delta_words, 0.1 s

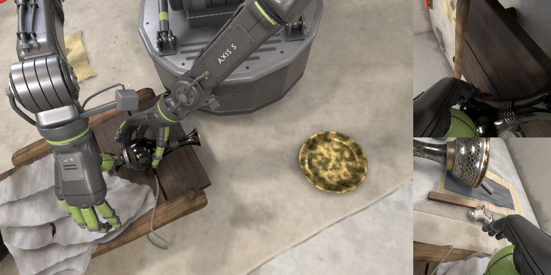R -226 463 90, 0 100 0, 3 0 -100, 96, tips 15 -12 123, 21 106 124, 4 106 125, -13 107 122, -28 104 102. L -226 585 200, -37 57 -74, 75 -28 -59, 70, tips 19 -10 125, 21 -96 127, 3 -95 125, -13 -92 121, -28 -102 103. Camera 800, -12 92 37, 99 13 0

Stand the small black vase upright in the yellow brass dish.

R right 0 tipaway 0 L right 8 up 28 away 1 tipnear 3 cw 3 tipright 5 close 15t499455487i499523502m501522498r501507500l500499500
